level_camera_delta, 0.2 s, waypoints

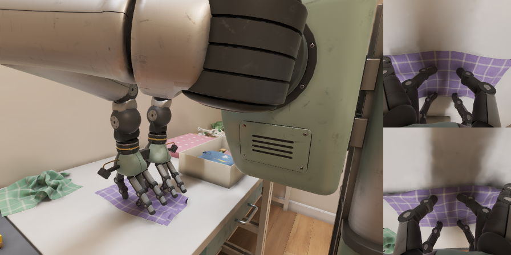R -107 330 646, -4 100 -7, 84 0 -55, 38, tips 0 -29 145, 23 102 129, 0 27 146, -23 103 129. L -158 329 569, 4 100 8, -84 -1 55, 38, tips 0 28 145, 23 -102 129, 0 -27 146, -23 -103 129. Base. Camera 352, 1 19 98, 100 -5 0

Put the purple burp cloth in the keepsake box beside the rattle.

R500504499500500500499t500500500i500500500m500500500r500500500 L500504500500500500501t500500500i500500500m500500500r500500500 B500500500
